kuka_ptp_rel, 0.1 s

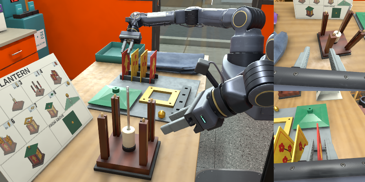R joints 53 80 77 50 142 -78 -88, 617 -318 151, 21 79 -57, 97 -26 0, 24. L joints 102 87 117 104 101 -68 -28, 432 471 236, 72 -31 -62, -40 -92 0, 44. Torso joints 589. Base. Camera 480 995 582, 6 -89 -45, -100 -6 -1

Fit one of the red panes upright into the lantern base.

R: GRIP(0.4)
L: PTP_REL {A1 -0.77, A2 -1.25, A3 1.38, A4 -4.74, A5 3.52, A6 -3.88, A7 -4.55}
